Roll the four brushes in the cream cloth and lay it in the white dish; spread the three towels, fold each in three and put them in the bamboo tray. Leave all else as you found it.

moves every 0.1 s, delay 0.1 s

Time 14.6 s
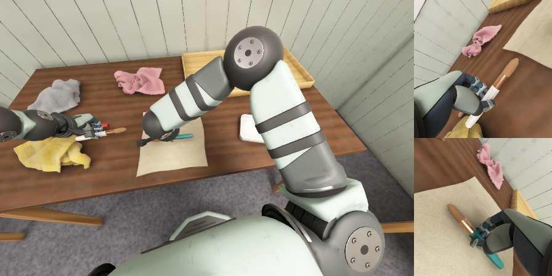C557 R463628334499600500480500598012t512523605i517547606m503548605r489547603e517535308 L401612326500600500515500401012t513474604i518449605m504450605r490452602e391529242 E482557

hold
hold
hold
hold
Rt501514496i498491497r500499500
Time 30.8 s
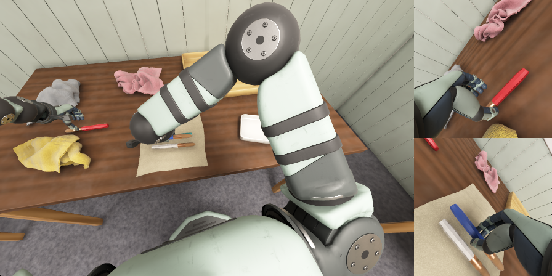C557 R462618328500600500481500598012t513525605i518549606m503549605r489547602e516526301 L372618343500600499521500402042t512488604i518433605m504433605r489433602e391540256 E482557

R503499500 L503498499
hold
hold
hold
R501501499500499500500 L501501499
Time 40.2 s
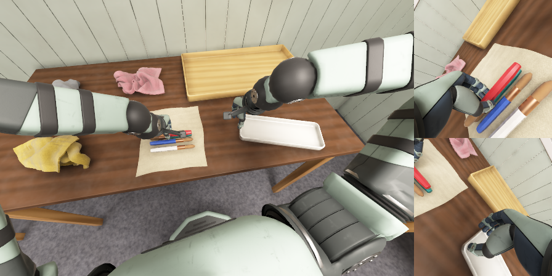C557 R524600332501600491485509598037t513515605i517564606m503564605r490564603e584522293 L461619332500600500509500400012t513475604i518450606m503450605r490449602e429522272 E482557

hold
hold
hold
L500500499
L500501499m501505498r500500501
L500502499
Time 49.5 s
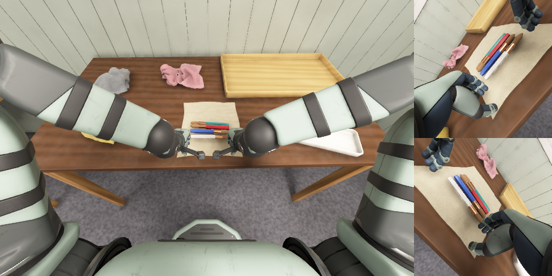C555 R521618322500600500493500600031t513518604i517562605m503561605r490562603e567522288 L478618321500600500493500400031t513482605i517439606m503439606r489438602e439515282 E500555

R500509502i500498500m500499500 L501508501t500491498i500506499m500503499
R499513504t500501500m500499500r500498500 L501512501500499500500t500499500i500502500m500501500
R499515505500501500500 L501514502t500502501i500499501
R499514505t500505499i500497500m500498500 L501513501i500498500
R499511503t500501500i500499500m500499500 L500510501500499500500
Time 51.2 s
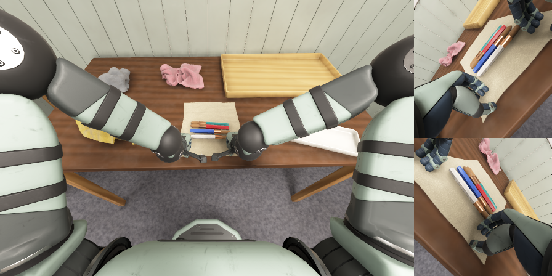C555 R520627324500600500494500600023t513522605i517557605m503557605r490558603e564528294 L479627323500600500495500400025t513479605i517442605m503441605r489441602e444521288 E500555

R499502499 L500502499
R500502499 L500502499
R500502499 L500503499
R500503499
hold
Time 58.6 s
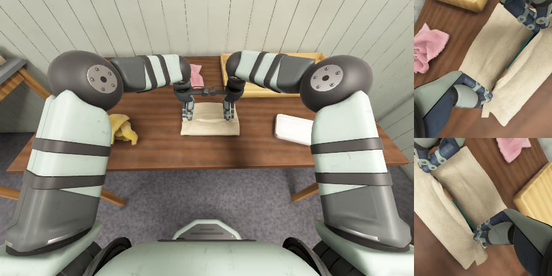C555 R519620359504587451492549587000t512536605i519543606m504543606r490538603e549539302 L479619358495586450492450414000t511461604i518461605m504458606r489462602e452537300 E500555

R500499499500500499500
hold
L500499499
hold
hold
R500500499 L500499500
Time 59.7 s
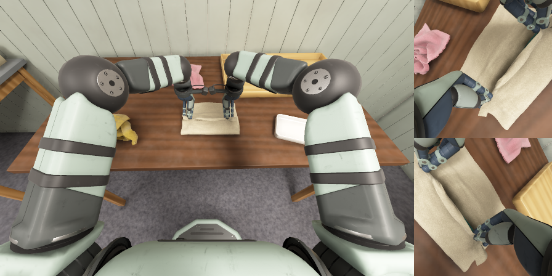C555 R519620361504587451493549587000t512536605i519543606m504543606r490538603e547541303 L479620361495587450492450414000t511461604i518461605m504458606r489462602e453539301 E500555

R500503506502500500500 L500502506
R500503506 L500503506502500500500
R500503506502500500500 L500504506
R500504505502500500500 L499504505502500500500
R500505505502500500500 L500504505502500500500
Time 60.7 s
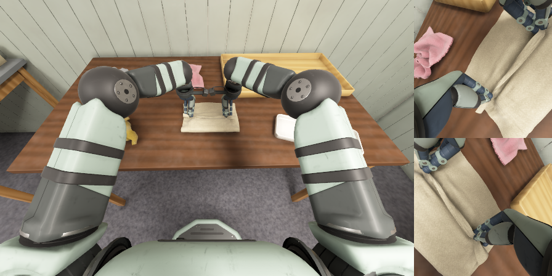C555 R519626368504590457492544590000t512536605i519543606m504543606r490538603e545547305 L479625368495590456492456410000t511461604i518461605m504458606r489462602e455545303 E500555

R501504499 L499505499
R500503499501500500500
L500501499
hold
hold
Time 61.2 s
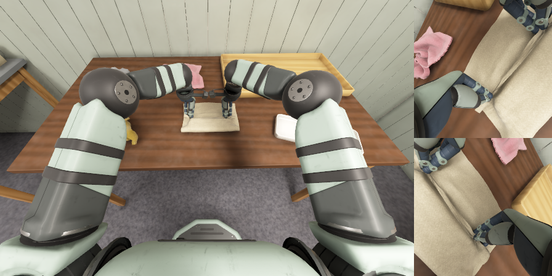C555 R519627368504591458492542590000t512536605i519543606m504543606r490538603e546547305 L479627368495590457492457410000t511460603i518461605m504458606r489462602e455546304 E500555

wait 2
L499499498
R501499498499500500500 L500499497499500500500
R501498497498500500500 L500498497498500500500
R500498496497499500500 L500498497497501500500
R500499495497499499500 L499498496497501500500
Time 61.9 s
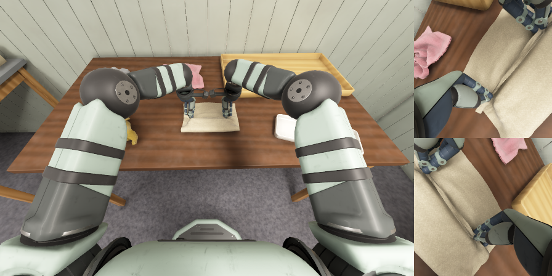C555 R519627368504590457492543590000t512536605i519543606m504543606r490538603e545548305 L479627367495590456492456411000t511460603i518461605m504458606r489462602e455546304 E500555

R500499495 L499499495498500500500
R500499494498500500500 L499500494498500500500
R500499493497500500500 L500499494497500501500
R500500493497500500500 L500499493497500501500
R500500493497500500500 L500500493497500500500
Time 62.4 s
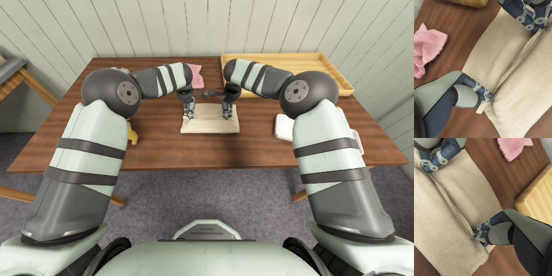C555 R519627366505588452491548587000t512536605i519543606m504543606r490538603e544548305 L479626365494587451492451413000t511460603i518461605m504458606r489462602e456546304 E500555

R500500492497500499500 L499500492497500500500
R500500492498499499500 L499500492
R500500493498499499500 L499499493498501501500
R501499494 L500499495
R500500496499500500500 L500500496
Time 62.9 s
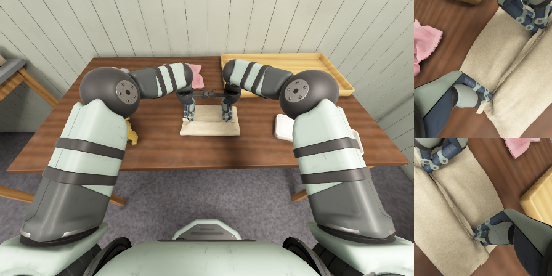C555 R519627363506585448491552585000t512536605i519543606m504543606r490538603e544547305 L479626362494585448491447415000t511460603i518461605m504458606r489462602e456545303 E500555

R500500497
hold
L500499498
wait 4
L500500498
R500500497
hold
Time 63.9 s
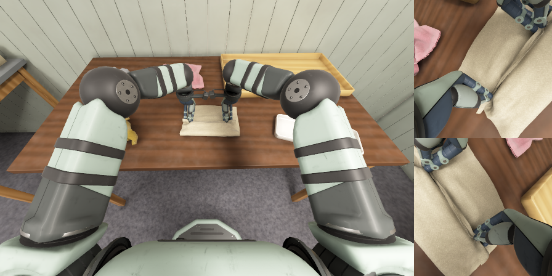C555 R519627362505585448491553584000t512536605i519543606m504543606r490538603e545547305 L479626361494585447491447416000t511460603i518461605m504458606r489462602e456545303 E500555

L500499498
hold
R501499499501502501500t503525489i497486494m500494497r499504501 L499498499500498499500t504481490i498511495m500507496r499496501
R501498500503504503500t501499500i499507502m499513502r498519504 L499497500502496496500t502506501i500490502m499487501r498482504
R502496501504506505500t500468502i501533502m499532502r498539502 L498497501504494495500t501536503i500465503m500468501r497464502
R502496501504507506500t501457499i500537500m500540499r499536499 L498496501505493494500t501546501i502458501m499460499r499461499
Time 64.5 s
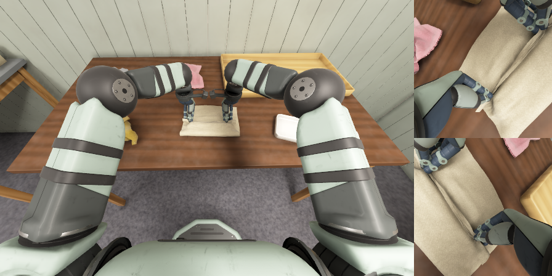C555 R519627362502586449492551586000t511536605i518545606m503545606r489544604e547546305 L479626361497585448492448415000t511461603i518459605m503456606r488456604e454544303 E500555

R502496502505505505500t501462498i499529498m501531497r501529496 L499496501505495495500t501537499i499466498m501466498r502467497
R501499504504503503500i498523495m501524496r503521496 L499501503504497497500i499473495m501474496r504475495
R501500506504501501500t500493498i499516495m501518496r503516496e509503500 L499502505504499498500i498481494m501481496r504481495
R500498505505500501500i500508498m501514497r502512496 L499500504505499499500i499485494m501484497r502485495
R501495502506501501500i500502499m500510498 L499497502506499499500i499489495m501487498
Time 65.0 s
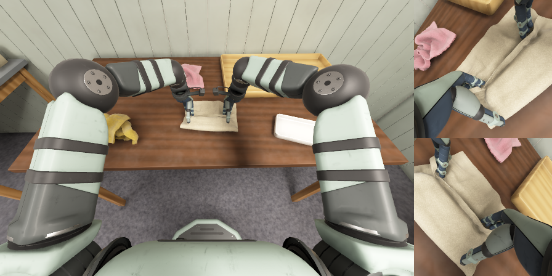C555 R519624365492590457495543590078t513494604i517584606m504585604r490586602e554545305 L479623364507590457495457410076t512505605i517417606m504416604r491415602e447541303 E500555

R500491499507501502500r499500500 L499493500506500498500t500501500i500498499m500491500
R500486497508501502500m499498501r499495502 L500488497507500497500i501503501m500496500r499505502
R499483496509500502500m499493502r499494502 L501483495508499497500i501504501m499507502r498508503e485490494
R497483493510501503500m500492502 L503482492510499497500m499510502r498508503
R495485488511501504500m500495502 L504484489511499496500m499509502
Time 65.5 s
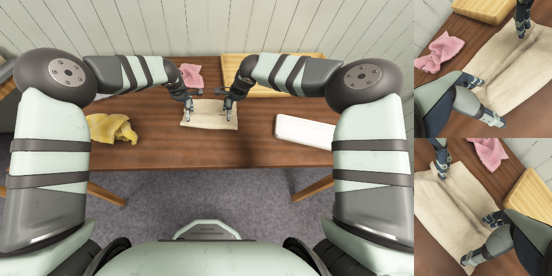C555 R519619364489594469495530595081t512494604i517586605m503591604r490588601e562540301 L479619364511594468495469405080t512507604i517416606m504406603r490410600e441535299 E500555

R494488484511501505500r500499501 L506488485511499495500r500502501
R493491480511501506500 L508491480511499494500
R492494479511501506500 L508494479511499494500
R493497480510500505500 L507496479510499495500
R495499483508500504500 L505499483508499496500
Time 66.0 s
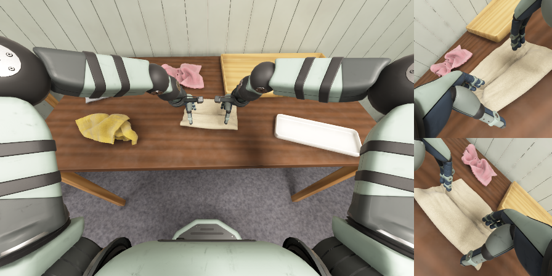C555 R515614357480597489495510599080t512494604i517586605m503586605r490586602e574535296 L483613357520597489495489401077t512507604i517418606m503414605r490414602e430528293 E500555

R496501488507500502500 L503501488506500497500
R498501493504500501500 L502502492504500499500
R499501496
hold
hold
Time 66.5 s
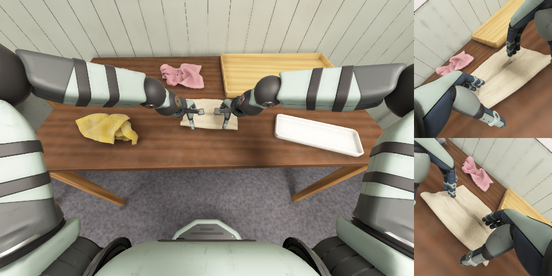C555 R514614352476597499495500600079t512494604i517586605m503586605r490586602e578534294 L485614352523597498495500400077t512507604i517418606m503414605r490414602e428527291 E500555

hold
hold
R500499500 L500500500
hold
R500500500
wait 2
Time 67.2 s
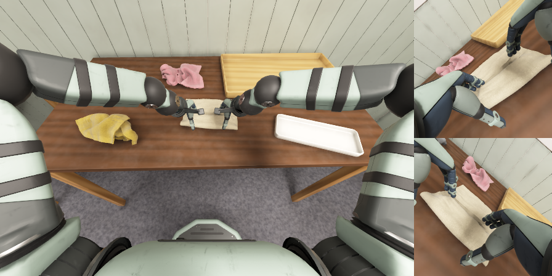C555 R514614352476597498495500600079t512494604i517586605m503586605r490586602e578534294 L485614352523597498495499400077t512507604i517418606m503414605r490414602e428527291 E500555

hold
R499499501501501500500t500498500i500502500m500502500r500502500 L500499502t500504499i500493498m500496500r500496500
R499500504t500496499i500504499m500504500r500504500 L500499505501501500500
R499501508501502500500 L501501509501502500500
R499502511501503500500 L501502512501503500500r500499500
R499504512502504500500 L502503515501503500500
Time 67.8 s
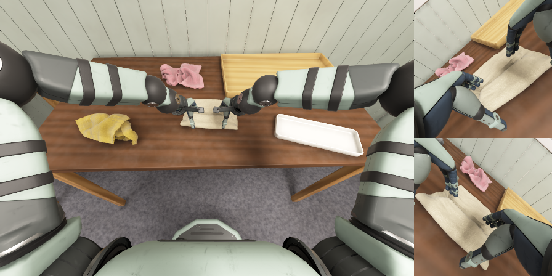C555 R513615355476597500497499600081t512490603i517588605m503589606r490590602e576535295 L485614355523597499493500400080t512510603i517412604m503411605r490410602e428528292 E500555

R499505512502504500500 L502505514502503500500
R499506509502503500500 L502506511502504499500
R500508505502503500500 L501507507502504499500
R500511502 L501510503
R499513501 L501513501502500500500
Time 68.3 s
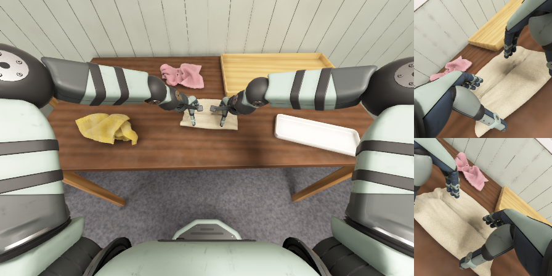C555 R513618360476597505503496600081t512490603i517588605m503590606r490590602e573537297 L486617361524597500487503401080t512510603i517411604m503411605r489410602e429532295 E500555

R499515500501500500500 L501515500
R500515499 L501516500501500500500
R500514499501500500500 L500515499
R500512499 L500512499
R500507499 L500508498
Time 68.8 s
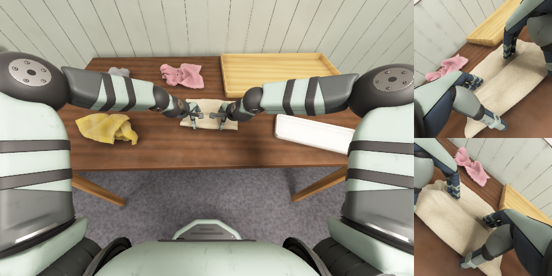C555 R513626361476597506503495600081t512490603i517588605m503590606r490590602e571541300 L486625362524597501487504401080t512510603i517411604m503411605r489410602e430537298 E500555

R500504499 L500504499
L500502499
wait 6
Lm500499500
hold
hold
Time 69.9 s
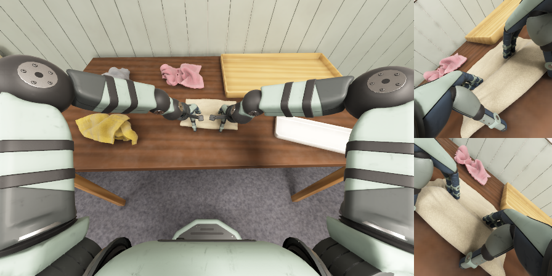C555 R513628361476597506503495600081t512490603i517588605m503590606r490590602e571543301 L486627362524597501487505401080t512511603i517411604m504410606r490410602e430538299 E500555

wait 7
Lm501500501
hold
Rt500507502i500498501m500498500r500498500 Lt500498501i500502501m500503500r500503500
Rt500511502i500494501m500494500r500494500 L500499499t500494501i500506501m500506499r500506500
R500499499t500513501i500491501m500491500r500491500 L500498499t500491501i500509501m500509500r500509500
Rt500512500i500490500m500490500r500490500 Lt500489501i500510500m500510500r500510500
R500499499499500500500t500510500i500490500m500489500r500490500 Lt500491501i500510500m500511500r500511500
Rt500504500i500489500m500489500r500489500 Li500511500m500511500r500511500
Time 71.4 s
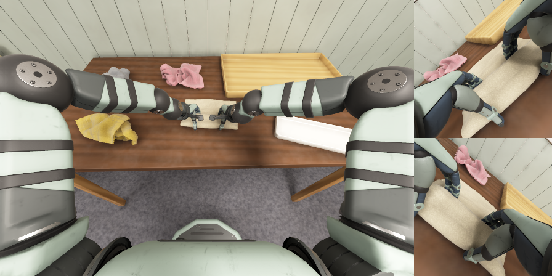C555 R513628361476597506503495600067t513501604i517580605m503580605r490579602e571543301 L486627362524597501487504401070t512503604i517420605m504420605r490421602e430538299 E500555

Rt500501500i500501500m500488500r500489500 Lt500505499i500501500m500512500r500511500
Rt500504500i501500500m500500499r500496500 L500500499499500500500m500512500r500511500
R500502498499500500500t500510501i500498500m500500499r500499500 Lt499497500i500502500m500500499r500503500
Rt500516500i500493500m500499499 Lt500488502i500506500m500499499
R500501499498500500500t500517500i500493500m500497500r500499500 L500500498499500500500t500483502i500508500m500500499
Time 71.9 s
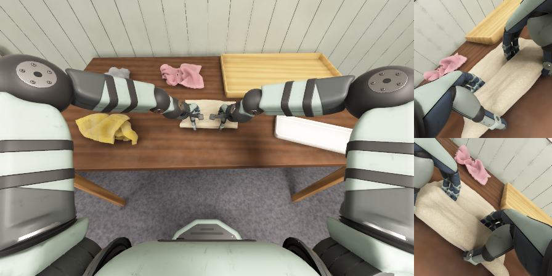C555 R513627361476597505503496600063t513500604i518576605m504577605r490576602e571543301 L486627362524597501487504401069t513507604i517424605m503427605r489430602e430538299 E500555

Lt500484502i500508500m500503500r500502500
Rt501512500i500492500m500495501 L500501499m500504500
Rt500509499i500493500m500493500r500499500 Lt500491500i500506500m500504500r500504500
R500498499499500500500t500508499i500493500m500493500r500499500 L500499499499500500500t500493499i500506500m500504500r500504500
R500498499t500507499i500493500m500493500r500499500 Lt500494499i500505500m500504500r500504500
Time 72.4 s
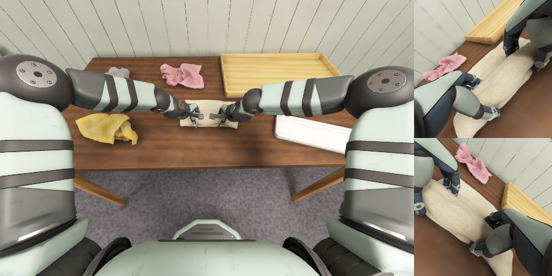C555 R513628361476597503503498600036t513519604i518566605m504569605r490574602e571543301 L486627362524597499487502401044t513489605i517433605m504431605r490433602e430538299 E500555

Rt500507499i500493499m500494500r500499500 Lt500493499i500507500m500506500r500506500
Ri499493499m500495500r500499500 Lt500492499i500509499m500508500r500508500
R500500499499500500500t501508499i499492499r500498500 L500500499499500500500t500492499i500509499m500508500r500509500
Rt501508499m500496499 Lt500493499i500509499m500507500r500508500
Rt501506499i500494499 L500500499t500494499i500508499r500506500
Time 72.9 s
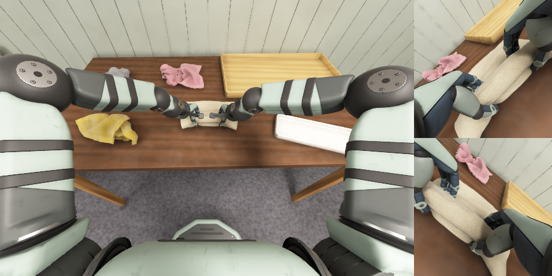C555 R513628361476597502503499600033t512519604i518564605m504565605r490573602e571543301 L486627362524597498487501401033t514485605i517439605m504439605r490442602e431538299 E500555

R500499499t501505499i500495499 Lt499495499i500506499r500505500
R500499499499500500500t501503500i500496500m500498500 L500500499499500500500t499495499r500504500
Rt500503500i500497500 Lt499496500
Rt500502500i500498500 Lt499496500i500504500
Lt499496500i500503500m500501500
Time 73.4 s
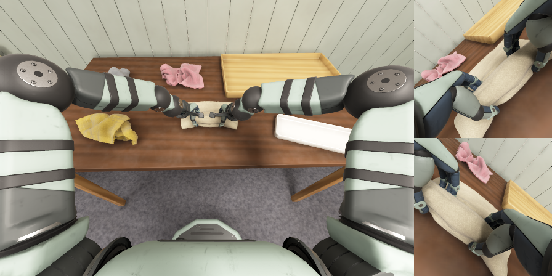C555 R513628361476597501503500600034t512517605i518563606m504564605r490572602e571543301 L486626362524597497487501401033t513488605i518441605m504442605r490446603e431538299 E500555

Lm500501500
Rt500502500 Lr500503500
hold
Rt500504499i500497499 Lt500493499i500505499m500502499
Rt501506499m500498500 Lt500491499m500503499
Rt501507499i500496500 Li500505499r500502499
hold
